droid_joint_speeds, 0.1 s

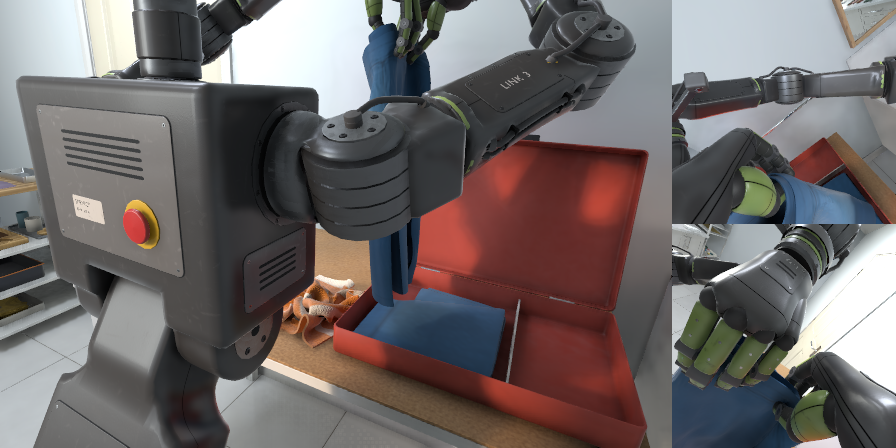R joints 114 33 -68 65 132 -92 -37, 472 -112 561, -1 22 -98, 3 98 22, 0, tips 17 46 121, 22 62 126, 4 58 124, -12 54 122, -27 56 109. L joints 120 9 -69 75 125 -77 -11, 366 -116 565, 0 -13 -99, 1 99 -13, 0, tips 14 -47 121, 21 -59 126, 4 -57 125, -13 -52 122, -27 -53 109. Torso joints 469. Base. Camera -284 -370 501, 84 44 -33, 48 -88 4

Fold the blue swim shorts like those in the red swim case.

[-0.02, 0.06, 0.05, 0.12, 0.02, 0.10, 0.08, 1.00, 0.000, 0.000, 0.000, 0.000, 0.000, 0.000, 0.000, 0.000, 0.000, 0.000, 0.000, 0.000, 0.000, 0.000, 0.000, 0.01, 0.08, 0.02, 0.13, -0.02, 0.06, 0.09, 1.00, 0.000, 0.000, 0.000, 0.000, 0.000, 0.000, 0.000, 0.000, 0.000, 0.000, 0.000, 0.000, 0.000, 0.000, 0.000, 0.000, 0.000, 0.000, 0.00]
